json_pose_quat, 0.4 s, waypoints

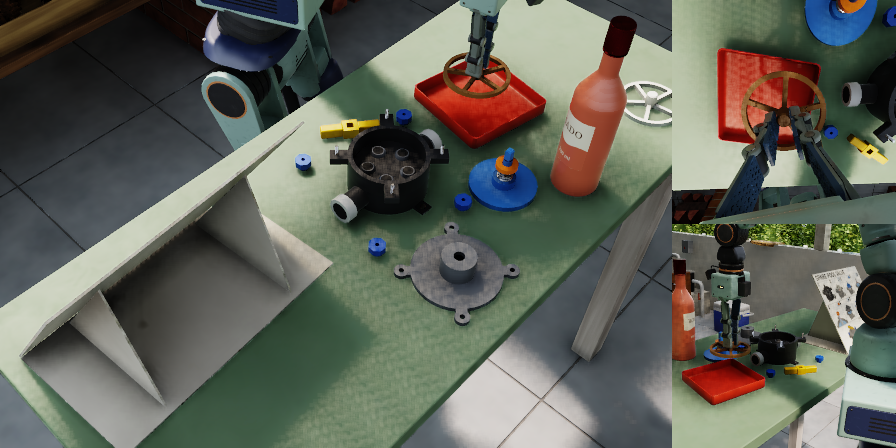R 421 -124 124, 0 -1 -100, -18 -98 1, 17. Camera 590 -1219 992, -23 60 -77, 93 36 0
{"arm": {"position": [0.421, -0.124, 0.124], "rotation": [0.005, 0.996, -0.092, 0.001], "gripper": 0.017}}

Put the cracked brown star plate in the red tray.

{"arm": {"position": [0.435, -0.093, 0.111], "rotation": [0.000, 0.997, -0.072, 0.003], "gripper": 0.011}}
